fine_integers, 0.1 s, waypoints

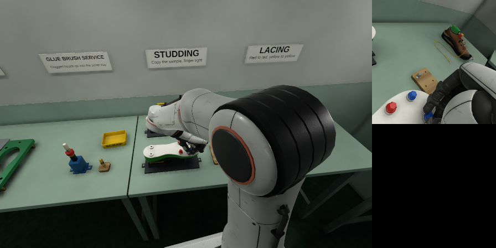R 521 1 139, 2 0 -100, 24 -97 0, 0, tips 19 56 176, 34 81 178, 8 72 176, -15 61 80, -31 60 72. Base. Camera 23 139 761, 73 -17 -67, -22 -97 0
52092,86,13948,-31147,-3864,-245,0,1852,5580,17578,3409,8073,17819,822,7189,17590,-1460,6066,7956,-3133,5953,7186,0,0,0

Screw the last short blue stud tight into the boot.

52119,96,13811,-30708,6658,4,0,2957,8079,16578,2961,6120,17030,818,6976,17478,-1483,6058,7974,-3069,5950,7176,-19,-14,-1
